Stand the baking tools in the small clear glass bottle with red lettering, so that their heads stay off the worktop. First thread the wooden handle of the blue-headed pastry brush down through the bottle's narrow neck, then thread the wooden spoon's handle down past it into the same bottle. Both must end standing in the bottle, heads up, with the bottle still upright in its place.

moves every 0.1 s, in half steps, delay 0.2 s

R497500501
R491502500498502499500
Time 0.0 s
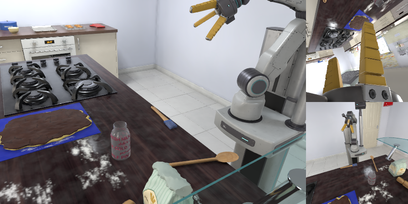C527 R543528472419558493497484401101e655513482

R483506498497502496500
R469514496494504495500
R452522494490506493500
R441536489487506494500
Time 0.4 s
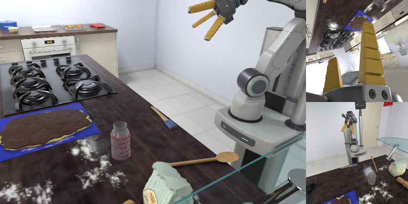C527 R540530472420559493495481402101e652511482

R436548480487504494500
R451566474489502495500
R471582468488500497461
R492592467487500498500
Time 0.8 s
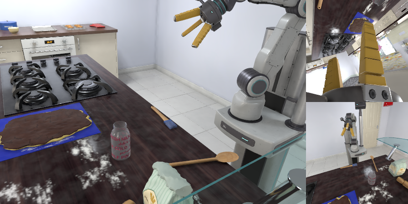C527 R528540468423563491490473404101e640506482

R503598470487500498500
R508600475489502490500
R508600479492504480500
R503602484493506472500
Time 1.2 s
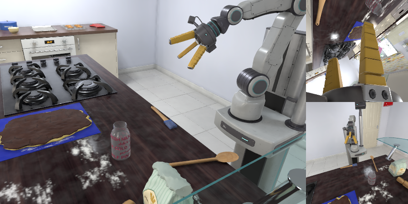C527 R528564462426565485487465407094e636505483

R501604485495506464500
R497604488498508459500
R494602490500510458500
R491598491500510458500
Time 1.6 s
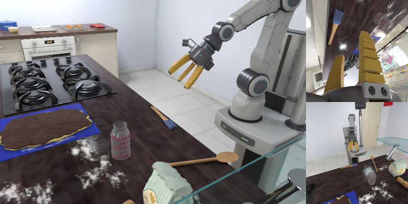C527 R528584459442580487475467409066e619502480

R489594490502512459500
R488588492504514460500
R488578497504514460500
R488566497506514461500
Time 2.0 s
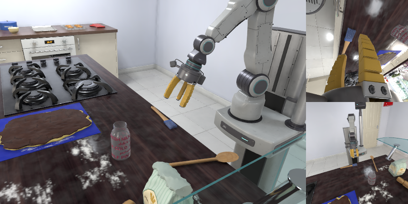C527 R526605457469595492457479412062e594504474

R490554497507514463500
R494538499505512471500
R496524500505508480500
R497512501503504490500
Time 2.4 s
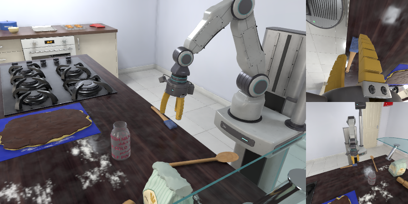C527 R524617456495600499445496416062e574511469

hold
R500500500500500500500
hold
hold
R500508500
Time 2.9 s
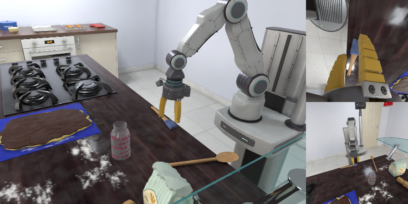C527 R524619456500600500444500417062e571513468

R500520500
R500532500
R500538500
R500534500
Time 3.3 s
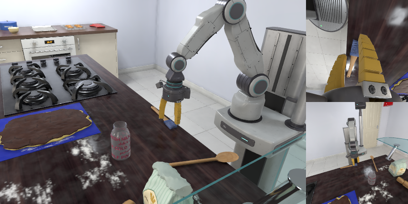C527 R524623456500600500444500417062e569514468

R500524500
R500512500
hold
hold
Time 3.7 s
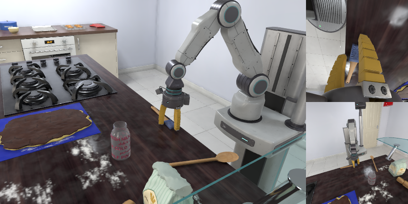C527 R524628456500600500444500417062e566516467

R499500502500500500470
hold
hold
hold
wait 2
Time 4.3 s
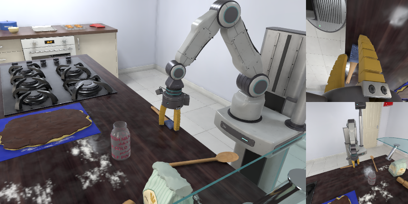C527 R524628456500600500444500417048e565516467

hold
hold
hold
hold
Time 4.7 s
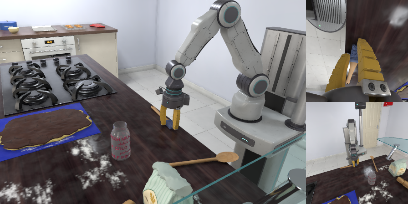C527 R524628456500600500444500417041e566516467

R500492500500502500493
R500480500499504502500
R498462499497512510500
R498446499495522515500
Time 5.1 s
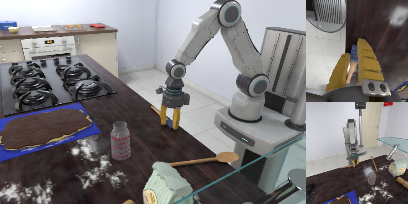C527 R524626456499600500442499418041e567515467

R497432501491532522500
R497424501489536528500
R497418501485538531500
R496416498482538532500
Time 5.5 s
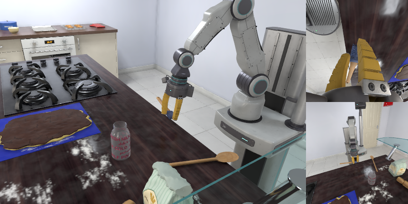C527 R524612456482598496427484433041e582507471

R489416495479536530500
R480416490476534531500
R467416482474532530500
R458416473471530528500
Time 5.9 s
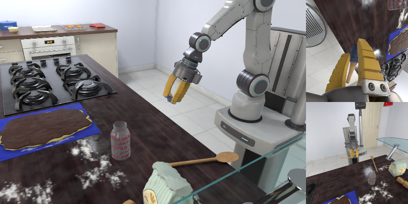C527 R522593455457590489419457460041e601502476

R447416463468526529500
R440418455466524528500
R434420448465522527500
R430422442461518525500
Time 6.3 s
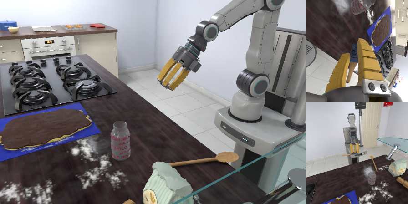C527 R509572446434572479427432494041e607501477

R430426437459516525500
R431432435457514524500
R434440435456512523500
R437448432454510522500
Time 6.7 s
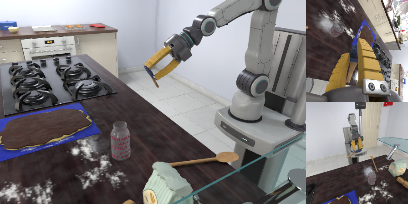C527 R496558434421554470439423521041e602502475

R440458431453508519500
R443468430452506517500
R450478433453504515500
R457488441454502513500
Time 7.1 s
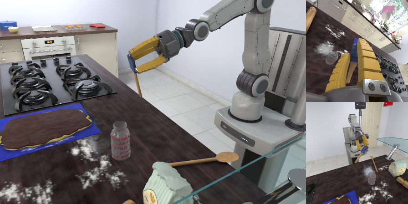C527 R482548418413527459453431555041e592504469

R465494449459500511500
R472498457465498508500
R483500472476498504500
R490500484484498501500
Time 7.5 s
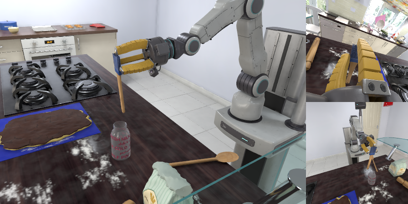C527 R474547407411508454457447573041e581509462

R495500493493500501500
hold
R499500502500500500500
hold
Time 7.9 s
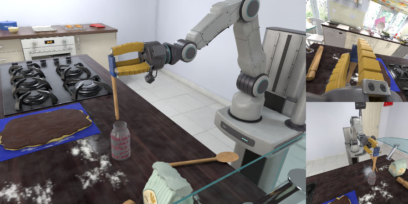C527 R474546406412506454457450575041e579510461

hold
R501506503
R501512503501500498500
R501518503
R501520503501500498500
R501524503501500498500
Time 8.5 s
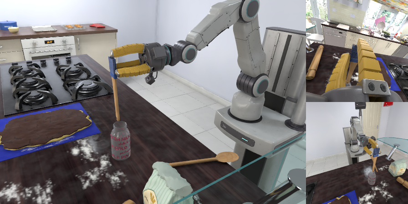C527 R474549406412506454457450575041e578511461

R499530502
R499548502
R500566500
R500576500
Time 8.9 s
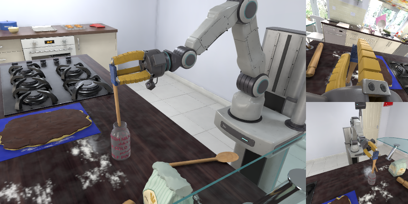C527 R474556406412507454457450575041e575512459

R499574502
R501568503
R501562503
R499550502
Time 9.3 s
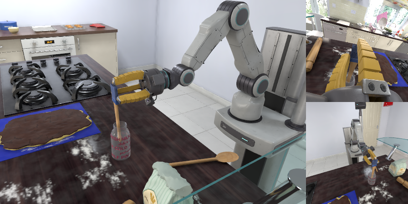C527 R474572406412507454457450575041e567518455

R499542502
R501530503
R502520501
hold
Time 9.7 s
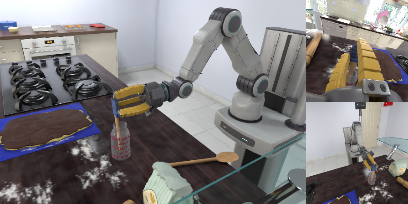C527 R474582406412507454457450575041e562523452

hold
hold
R499500502
hold
R499500502500500500514
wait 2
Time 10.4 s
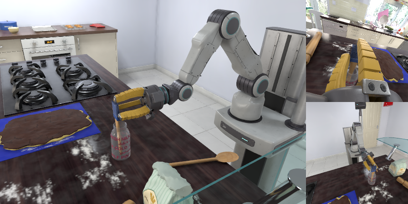C527 R474583406412507454457450575041e561524452

hold
hold
hold
R501498503503500499500
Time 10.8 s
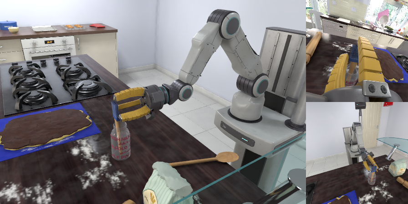C527 R474583406412507454457450575053e561524452

R506498505507500495500
R518496509512500490500
R527492513516498486500
R540490515519496483500
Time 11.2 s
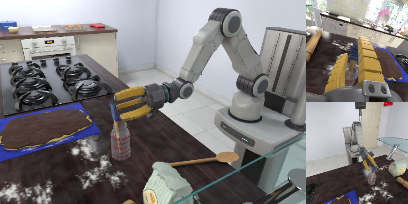C527 R476583407412513454454448572053e564521453

R551490518525496481500
R562490519525494481500
R570490516525492481500
R575492510525488481500
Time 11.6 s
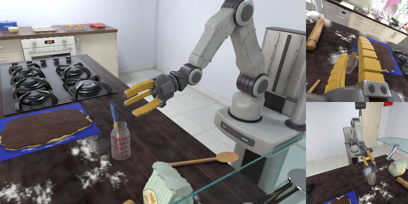C527 R487580411417532455445443561053e577511459

R581494506525486481500
R584498501524484483500
R584502496522482486500
R584508492519480494522
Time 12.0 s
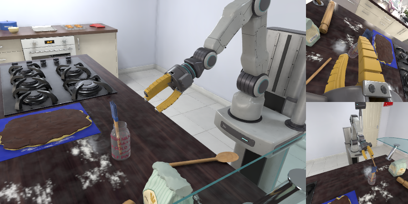C527 R507579412428553455431441542053e592505466

R585510490513478500500
R584514487510478503500
R582518487509476504500
R580524486512474503500
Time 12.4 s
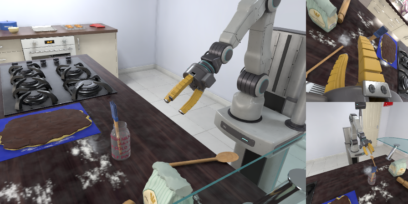C527 R524581411435557450426438526062e603502471

R580528486513474500500
R580532486519474494500
R578538487527472486500
R575544488533472483500
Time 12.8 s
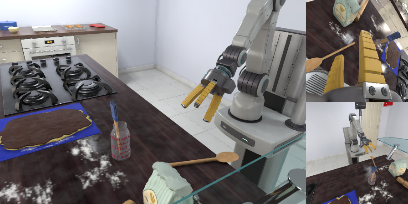C527 R541587408445563446423436504076e608502474

R572550488534472481500
R567554490536472480500
R560556491536472482500
R552558494536474482500
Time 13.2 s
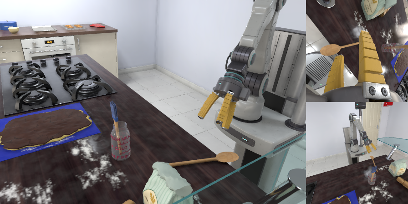C527 R557598406465582455418450473076e607502472

R542558496536476482500
R531554495536478482500
R524550496536480482500
R516544499533484483500
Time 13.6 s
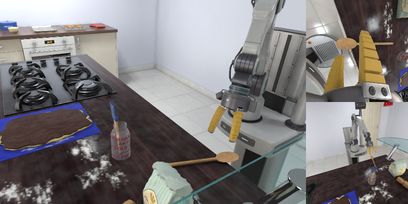C527 R566610406484595475420472447076e601504460

R510536503530488484500
R505526503524490487500
R501518503516494490500
R499510502510498494500
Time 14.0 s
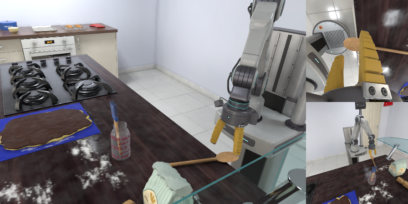C527 R569618405497600496424495435076e594509448

hold
hold
hold
hold
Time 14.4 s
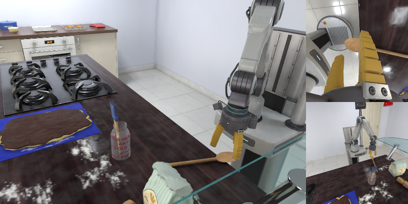C527 R569620406500600501425500434076e592511445

hold
R496500503
hold
R496498503
hold
R497500501
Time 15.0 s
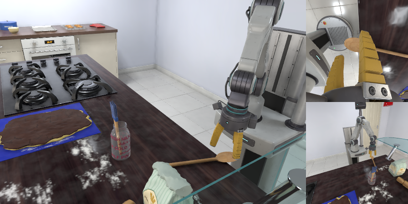C527 R569619406500600500425500434076e592511445

R497502501
R499514502
R500526500
R500534500500498500500
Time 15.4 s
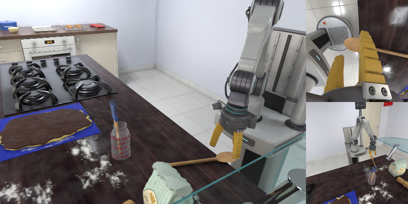C527 R569621406500600500425500434076e592511445

R499536502
R499528502
R499518502
R499508502
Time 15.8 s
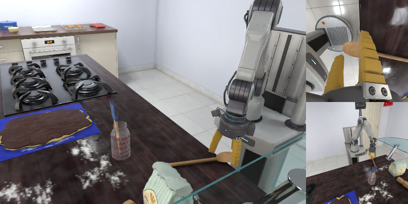C527 R569628406500600500425500433076e589514440

hold
R499500502
R499500502500500500462
hold
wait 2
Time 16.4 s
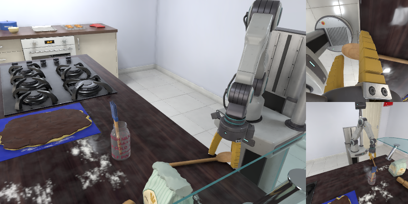C527 R569629406500600500425500433076e589514440

hold
hold
hold
hold
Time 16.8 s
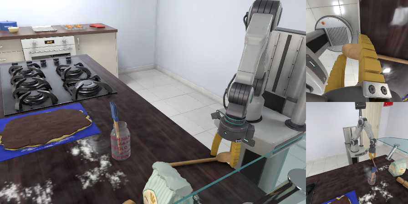C527 R569629406500600500425500433058e589514440

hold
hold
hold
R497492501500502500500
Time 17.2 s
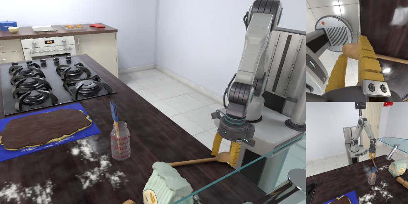C527 R569629406500600500425500433056e589514440

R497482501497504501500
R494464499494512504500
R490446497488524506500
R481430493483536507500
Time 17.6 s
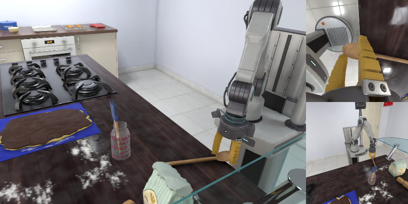C527 R569626405499600499424499435056e591512443

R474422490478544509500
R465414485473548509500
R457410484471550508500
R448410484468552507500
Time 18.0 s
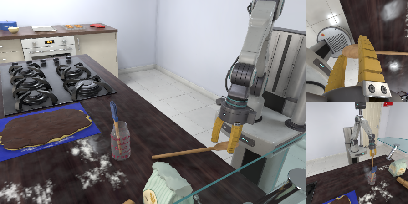C527 R563608403489598484408484465057e598506456

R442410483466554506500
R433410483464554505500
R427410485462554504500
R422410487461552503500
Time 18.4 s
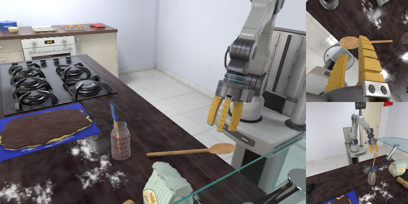C527 R553590399477592469403477504053e603503466

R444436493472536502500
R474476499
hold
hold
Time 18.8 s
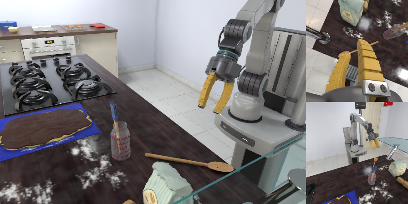C527 R541574396464583458410480539039e604502469

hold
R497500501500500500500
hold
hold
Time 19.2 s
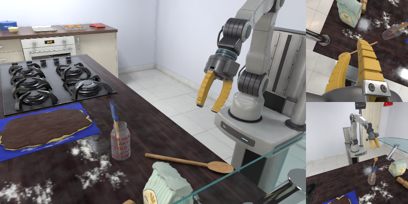C527 R541574396463583458410480539039e604502469

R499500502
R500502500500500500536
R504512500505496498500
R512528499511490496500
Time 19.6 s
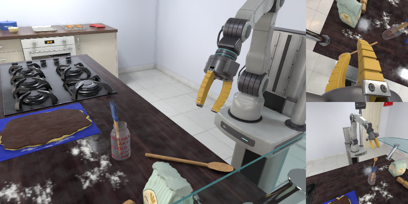C527 R541574396463583458410480539039e604502469

R521552494519482494500
R529572494527474491500
R537588493533466487500
R542596491536462486500
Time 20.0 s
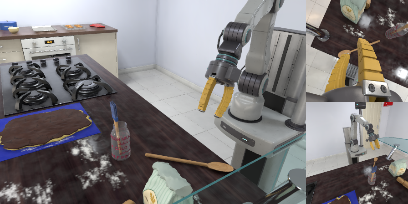C527 R544583395471589464406480527052e600504463

R542598491535462483500
R542596491532462484500
R538586494529464485500
R533574496525470485500
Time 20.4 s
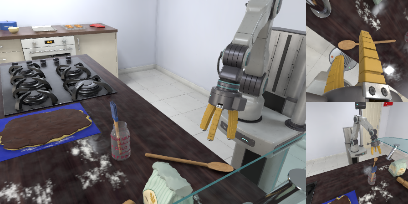C527 R553604394488598483401487495076e591510448

R524552496518478491500
R514532498510486494500
R506514501
R499504502501498498500
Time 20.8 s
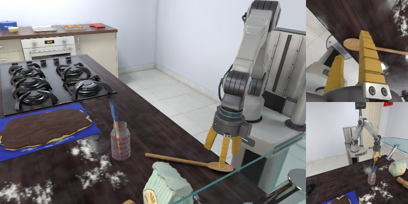C527 R560618392499600499404499474076e587516437

hold
hold
R499512502
R498526504
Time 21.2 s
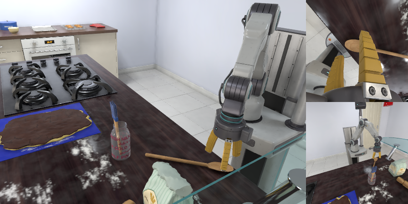C527 R560619392500600500404500472076e587517437

R498536504
R498536504
R498528504
R499518502
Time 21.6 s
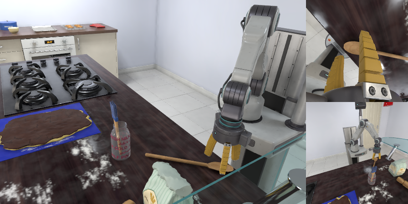C527 R560625393500600500404500472076e585519434

R499508502
hold
R499500502
R499500502500500500462
